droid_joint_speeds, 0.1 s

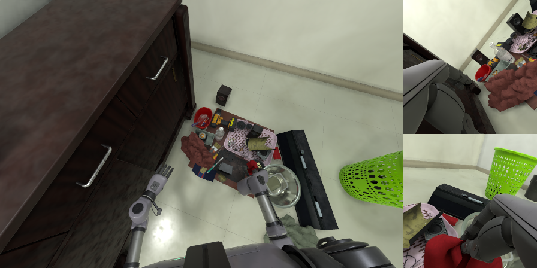R joints -29 8 105 132 69 -61, 260 -373 223, 37 -21 -91, -6 -98 20, 0, tips 14 39 124, 21 51 126, 5 49 126, -11 47 122, -28 49 110. L joints -35 11 96 -89 24 70, 298 190 280, 42 -5 -91, -69 63 -36, 96, tips 15 12 123, 26 -105 124, 5 -106 125, -16 -106 122, -40 -102 103. Torso joints 17. Base. Head -9 69. Camera 215 -8 1104, 36 -5 -93, -15 -99 0

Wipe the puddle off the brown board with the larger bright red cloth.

[-0.24, -0.38, -0.29, -0.37, -0.40, 0.37, 1.00, 0.000, 0.000, 0.000, 0.000, 0.000, 0.000, 0.000, 0.000, 0.000, 0.000, 0.000, 0.000, 0.000, 0.000, 0.000, -0.01, 0.00, 0.00, 0.01, 0.00, -0.01, 0.00, 0.000, 0.000, 0.000, 0.000, 0.000, 0.000, 0.000, 0.000, 0.000, 0.000, 0.000, 0.000, 0.000, 0.000, 0.000, 0.000, 0.000, 0.000, 0.00, 0.00, 0.00]
